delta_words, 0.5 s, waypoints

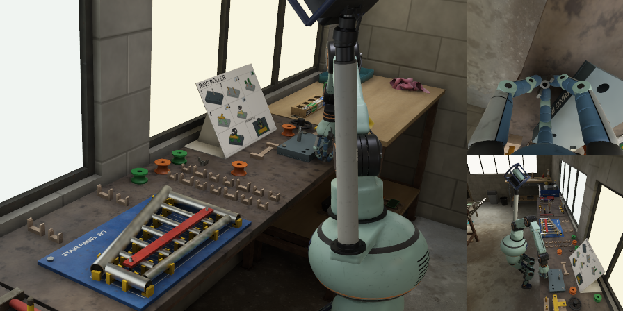R 412 871 2167, -1 100 -1, -82 0 58, 13, tips 0 -15 147, 13 8 146, -11 7 146. Base. Camera 1707, 3 38 92, 100 -7 0

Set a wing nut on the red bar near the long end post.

R left 11 up 74 near 7 ccw 2 close 13t500510495i492492495m506495496
